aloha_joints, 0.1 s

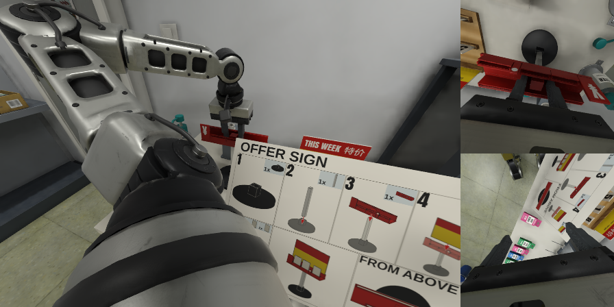R joints 137 6 -106 71 -43 97 -118, 403 10 355, 0 0 -100, 0 100 0, 110. L joints 51 132 -52 127 105 -73 53, 227 498 181, 14 15 -98, -76 65 -1, 38. Torso joints 345. Base. Head 71 36. Camera 69 83 434, 27 77 -58, 94 -33 0
[0.884, 2.302, -0.911, 2.211, 1.825, -1.265, 0.924, 0.35, 2.390, 0.104, -1.844, 1.245, -0.753, 1.699, -2.062, 1.00, 0.345, 0.000, 0.000, 0.000, 1.231, 0.621]

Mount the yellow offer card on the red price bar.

[0.890, 2.316, -0.871, 2.204, 1.858, -1.301, 0.913, 0.35, 2.390, 0.105, -1.843, 1.248, -0.753, 1.698, -2.062, 1.00, 0.345, 0.000, 0.000, 0.000, 1.231, 0.621]
